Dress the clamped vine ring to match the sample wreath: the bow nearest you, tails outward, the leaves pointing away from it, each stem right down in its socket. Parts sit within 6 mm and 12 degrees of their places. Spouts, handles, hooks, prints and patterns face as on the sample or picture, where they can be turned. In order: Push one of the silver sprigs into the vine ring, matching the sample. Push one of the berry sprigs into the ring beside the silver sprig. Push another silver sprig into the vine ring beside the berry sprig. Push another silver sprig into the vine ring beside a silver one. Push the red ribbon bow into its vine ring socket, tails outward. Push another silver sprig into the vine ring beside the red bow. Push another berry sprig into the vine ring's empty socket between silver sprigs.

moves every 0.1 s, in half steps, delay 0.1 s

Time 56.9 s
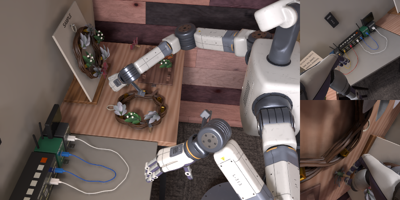C541 R467774597512545588421559480000t515534624i517552625m506544572r490540564l479539559e543715607 L516713414500600500599500488096t515512623i521394624m504394625r487393622l472396602e590713366

Ri501495498m500500497r500500497
Rm500500497l500500498
Rm500500497r500500497l500500498
Rm500500497r499501498l500501498
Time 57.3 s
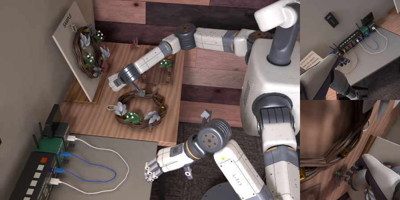C541 R467774597512545588421559480000t515534624i517552625m507544569r491540561l479539556e543715607 L516713414500600500599500488096t515512623i521394624m504394625r487393622l472396602e590713366

hold
R500496500497500500500
R500484503489502504500
R500468503477506510500
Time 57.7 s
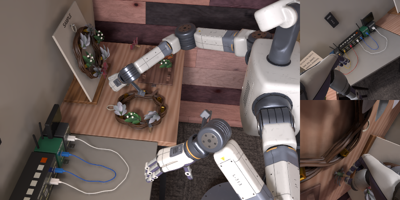C541 R467773597512546588421558480000t515534624i517552625m507544566r490541559l479540554e543715607 L516713414500600500599500488096t515512623i521394624m504394625r487393622l472396602e590713366

R502462504460512515500e531482545
R503460505447516519500e542482556
R508464506438520520500e551488561
R512466507435520520500
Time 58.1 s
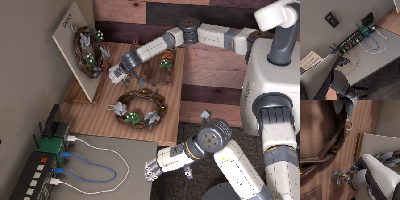C541 R468767597512568572414544473000t515534624i517552625m507544566r490541559l479540554e548712614 L516713413500600500599500488096t515512623i521394624m504394625r487393622l472396602e590713366

R516470505435522518500
R521476506438524514500
R525482504437526512500
R526490505437526509500
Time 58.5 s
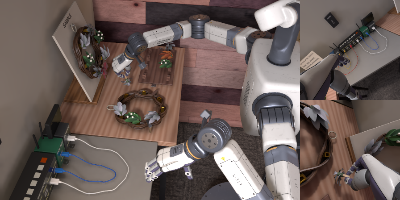C541 R471763597511592537407522472000t515534624i517552625m507544566r490541559l479540554e559712625 L516713414500600500599500488096t515512623i521394624m504394625r487393622l472396602e590713366

R528496504435528508500
R529502505435528505500
R528508504435528502500e562512531
R525514504437526499500e557514525
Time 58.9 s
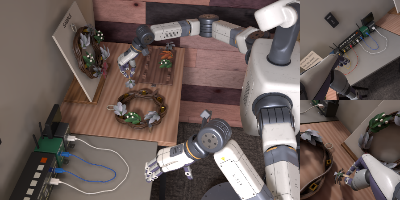C541 R476763596510599495402509483000t515534624i517552625m507544566r490541559l479540554e571715633 L516713414500600500599500488096t515512623i521394624m504394625r487393622l472396602e590713366

R519522505441524497500e543516516
R513528506448520495500
R506522505467514497500
Rt501505499i500496499r500501499l500500499
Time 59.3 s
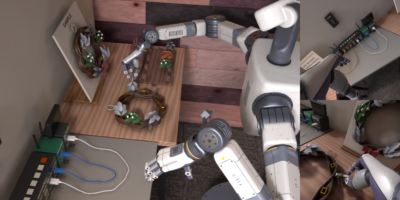C541 R479766595508591458400507495000t515534624i517552625m507544566r490541559l479540554e580718636 L516713414500600500599500488096t515512623i521394624m504394625r487393622l472396602e590713366

R500502500497502500500
hold
hold
R496504512
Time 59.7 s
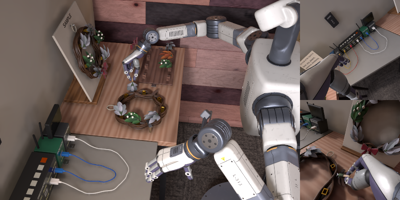C541 R480766596507589455400506497000t515535624i517552625m507544566r490542559l478540553e581719636 L516713413500600500599500488096t515512623i521394624m504394625r487393622l472396602e590713366

R494504523
R492506532
R494508533
R497512533
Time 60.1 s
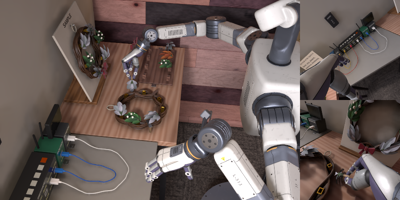C541 R479767600507589455400506497000t515535624i517552625m507544566r490542559l478540553e580719636 L516713414500600500599500488096t515512623i521394624m504394625r487393622l472396602e590713366

R498514532
R499518530
R498518529
R498520529
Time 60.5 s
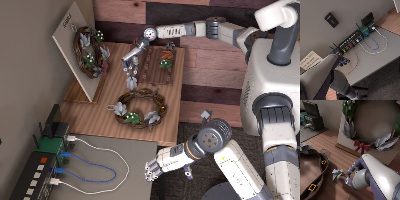C541 R478770606507589455400507497000t515535624i517552625m507544566r490542559l478540553e580720636 L516713414500600500599500488096t515512623i521394624m504394625r487393622l472396602e590713366

R497520526
R499524524
R498526522
R499530520
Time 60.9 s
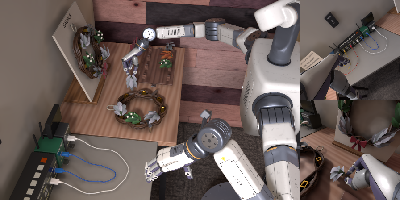C541 R478773610507589455400507497000t515535624i517552625m507544566r490542559l478540553e580722635 L516713414500600500599500488096t515512623i521394624m504394625r487393622l472396602e590713366

R499530517
R499530514
R499530512
R499522507
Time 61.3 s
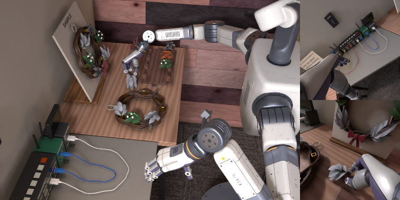C541 R478779614507589455400507497000t515534624i517552625m507544566r490542559l478540553e579724634 L516713414500600500599500488096t515512623i521394624m504394625r487393622l472396602e590713366

hold
R500500500500500500500
hold
hold
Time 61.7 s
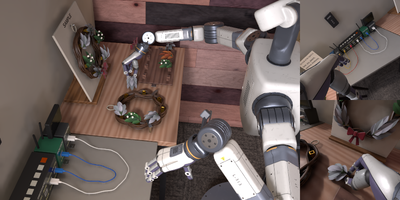C541 R478781614507589455400507497000t515534624i517552625m507544566r490542559l478540553e579725633 L516713414500600500599500488096t515512623i521394624m504394625r487393622l472396602e590713366

Rt501503499i501498499
Rt501500500i500499500
Rt500498500i500502500
Rt500496500i499504500
Rt500490500i498514500m500500502r500500502l500500502
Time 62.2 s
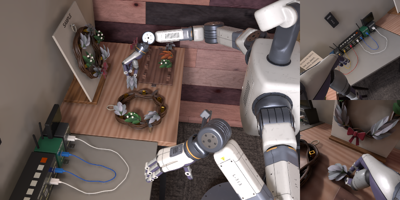C541 R478781614507589455400507497000t515533624i517553625m507544566r490542559l478540553e579725634 L516713414500600500599500488096t515512623i521394624m504394625r487393622l472396602e590713366

Rt500488500i498517500m500501503l500500503
Rt500493500i499513500m500501504l500500503
Rt500498500m500500502r500500502
Rm500500502l500500502
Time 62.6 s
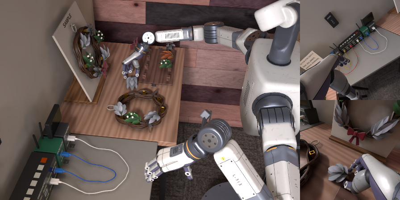C541 R478781614507589455400507497019t515522624i515568625m507545569r490542561l478540556e579725634 L516713414500600500599500488096t515512623i521394624m504394625r487393622l472396602e590713366

Rm500500502r500500502
Rr500500502
Rm500500502r500500502l501500501
R500494503r500500502
R499488507
R497476513m499499501r500499501l500499501
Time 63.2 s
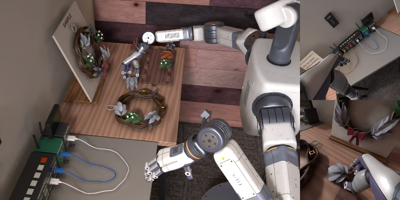C541 R478781614508589455400507497020t515523624i515570625m507545573r490542564l478540558e579725634 L516713414500600500599500488096t515512623i521394624m504394625r487393622l472396602e590713366

R496468518r500499501
R495462519m500499501
R498462519r500499501e498480506
R497470513e498480506
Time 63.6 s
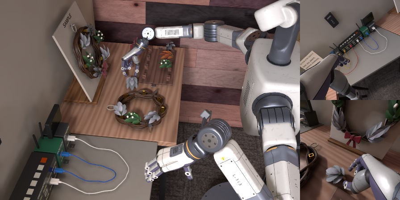C541 R477775617507589455400507497019t515523624i515570625m506544574r490541565l478539559e579723634 L516713414500600500599500488096t515512623i521394624m504394625r487393622l472396602e590713366

R499484507e498490503
Re500500500
hold
hold
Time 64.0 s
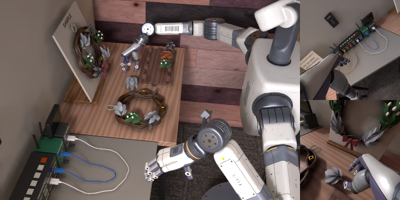C541 R477771619507589455400507497019t515523624i515570625m507543574r490540566l478539559e578721635 L516713414500600500599500488096t515512623i521394624m504394625r487393622l472396602e590713366

hold
Rt500497501i500506502m499500505
Rt500486502i500515502m499504522
Rt500474500i503526500m498527543
Rt500470498i507528498m499551545
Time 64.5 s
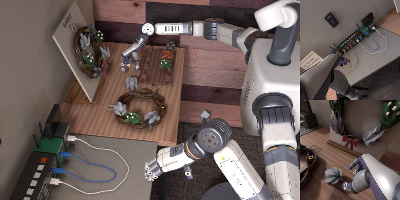C541 R477772619507589455400507497033t515515626i515581627m506544588r490540566l478539559e578721635 L516713414500600500599500488096t515512623i521394624m504394625r487393622l472396602e590713366

Rt500478497i508520498m501557528
Ri506510498m502536507
Rm502518499
hold
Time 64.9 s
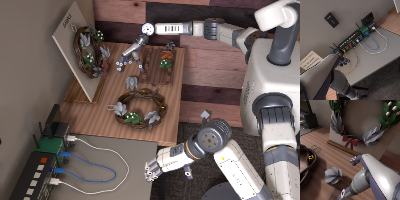C541 R477772619507589455400507497096t515489623i523605625m506602625r490540566l478539559e578721635 L516713414500600500599500488096t515512623i521394624m504394625r487393622l472396602e590713366

R500496500t500505501i500494501m500494500
R501476496509500502500t500511501i500489501m500488500
R503454487522498502500t500508501i500490500m500494500
R505450461545496505500t500505500m500495500
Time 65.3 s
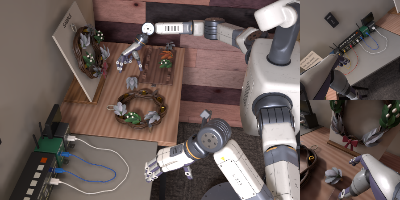C541 R477769618507590458400506497085t515496624i523596627m506596625r490540566l478539559e579720635 L516713414500600500599500488096t515512623i521394624m504394625r487393622l472396602e590713366

R510464436563494507500t500503500
R512486417574494510500t500504500i500501500m500496500r500500499l501500500
R510500416575496511500t500501500m500499500r500501500
R509518431568496511500r500501500
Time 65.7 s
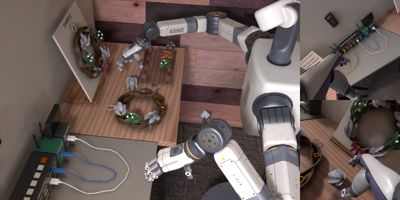C541 R479764608504600496400504495078t515500624i524594625m506593625r490540566l479539559e580714637 L516713413500600500599500488096t515512623i521394624m504394625r487393622l472396602e590713366

R505528448559496509500r500500501
R503524474538498504500
hold
hold
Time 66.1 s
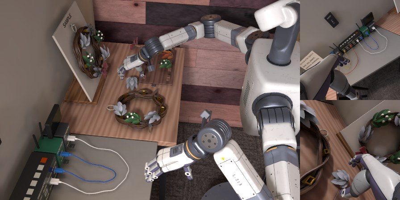C541 R479768601499596529400500494079t515500624i524594625m506593625r490540566l479539559e574717634 L516713413500600500599500488096t515512623i521394624m504394625r487393622l472396602e590713366

hold
R500500500
R499508502t500505500i500495500m500495500
R499522504
R501534508t500505500i500495500m500495500
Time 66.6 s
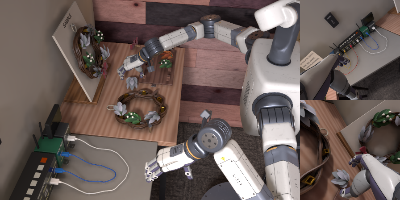C541 R479768601499596529400501494077t515501624i524593625m506592625r490540566l479539559e574717634 L516713414500600500599500488096t515512623i521394624m504394625r487393622l472396602e590713366

R500540510500500503500t500505500i500495500m500495500e504506501
R499538512t500505500i500495500m500495500
R499534512i500495500m500495500
R501524508t500504500i500495500m500495500
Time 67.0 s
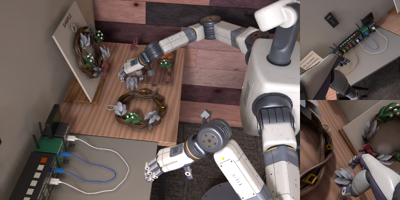C541 R479775603498596529400500494064t515507624i524586625m506585625r490540566l479539559e575719634 L516713414500600500599500488096t515512623i521394624m504394625r487393622l472396602e590713366

R501514506t500504500i500495500m500495500
Rt500504500i500495500m500495500
Rt500504500i500495500m500495500
Rt500499500i500495500m500501500
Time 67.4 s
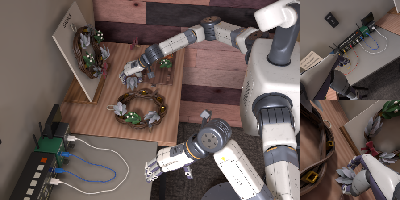C541 R479778604498596529400499494054t515511624i524580625m506580625r490540566l479539559e575720634 L516713414500600500599500488096t515512623i521394624m504394625r487393622l472396602e590713366

Rt500501500i500499500m501500500
Rt500506500i500499500m500498500r500500499
Rt501511499i500497499m500495499r500500497l500500498
Rt501513499i500495499m499494499
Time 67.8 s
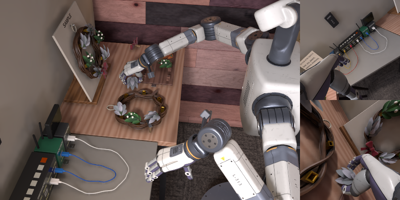C541 R479778604498596529400499494053t515511624i524578626m507579625r490540566l479539559e575720634 L516713414500600500599500488096t515512623i521394624m504394625r487393622l472396602e590713366

Rt501511499r500500497l501500497
Rt501512499i499493500m500493499r500500497
R500496497r500500497l501501498
R498476496495506503500r500500497l500500498
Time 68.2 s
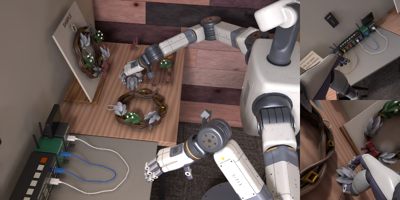C541 R479778604498596529400499494048t515514624i524577625m506577625r490540562l479539556e575720634 L516713414500600500599500488096t515512623i521394624m504394625r487393622l472396602e590713366

R497452488487514507500r500500497l500500498
R490432467473530512500
R484428439462542516500t500511499i500495499r500501497l500501498
R477438416454550517500
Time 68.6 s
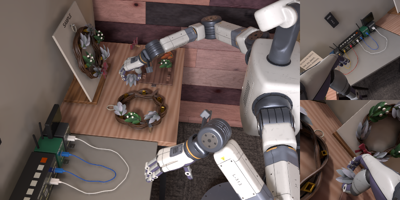C541 R478769600496598519400494507046t515515624i523576626m506576625r490540559l479540554e576718634 L516713414500600500599500488096t515512623i521394624m504394625r487393622l472396602e590713366

R476452405452552516500
R476468402451550510500r499501499l500501499e451524462
R476480407455546505500e449524457
R481496427465536503500e460522463
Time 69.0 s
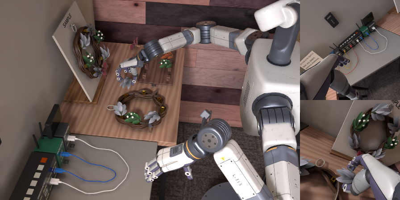C541 R474761581488599491409493540045t515516624i524575625m507576625r490541557l478541552e568722629 L516713414500600500599500488096t515512623i521394624m504394625r487393622l472396602e590713366

R487510449476524501500r500501499l500501499
R494512472487512500500
hold
hold
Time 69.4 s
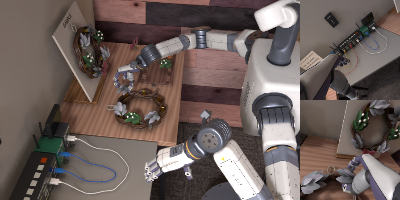C541 R471762572485596478416499554045t515516625i524575625m507576625r490542556l478542551e563726623 L516713414500600500599500488096t515512623i521394624m504394625r487393622l472396602e590713366

Rt501512498i499493499m500493499r500501499
R500502500
hold
hold
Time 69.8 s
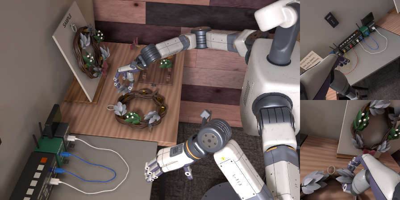C541 R471762572485596478416500554044t515516624i523575625m507575625r490543556l478542551e563726623 L516713414500600500599500488096t515512623i521394624m504394625r487393622l472396602e590713366

R499502502
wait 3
Rt501515498i500492499m499492498r500500501
R500504500t502527494i499486497m499487496l501499501
R500510500502500501500t503537489i498481496m499482494
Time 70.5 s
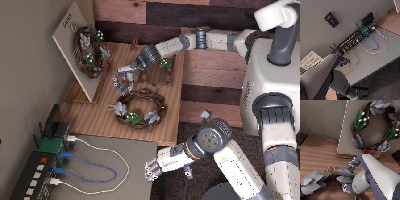C541 R471762572486596478416500554043t515517624i523574625m507575625r490543556l478542551e563726623 L516713414500600500599500488096t515512623i521394624m504394625r487393622l472396602e590713366

R500514500i498482495
R500514500502498501500t503537488i498480495m499481493
R502512501r500500499l500501499
R502512504
